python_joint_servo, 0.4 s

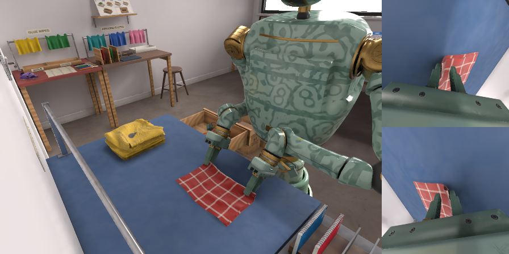R joints -22 -3 -16 131 142 81 80, 340 -156 786, 58 3 -82, -82 5 -58, 22. L joints 45 28 -93 122 34 -106 33, 355 52 784, 57 -10 -82, 82 -6 58, 22. Torso joints 323. Base. Camera 869 353 1376, -57 -66 -50, -74 67 -4
right.servo_j([-0.382, -0.048, -0.280, 2.293, 2.476, 1.410, 1.397])
right.gripper.move(0.022)
left.servo_j([0.785, 0.490, -1.630, 2.121, 0.595, -1.848, 0.582])
left.gripper.move(0.022)
torso.move(0.323)
base.move(0.000, 0.000, 0.000)

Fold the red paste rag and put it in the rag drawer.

right.servo_j([-0.403, -0.043, -0.290, 2.321, 2.466, 1.441, 1.381])
right.gripper.move(0.025)
left.servo_j([0.783, 0.491, -1.634, 2.149, 0.626, -1.884, 0.605])
left.gripper.move(0.025)
base.move(0.000, 0.000, 0.001)
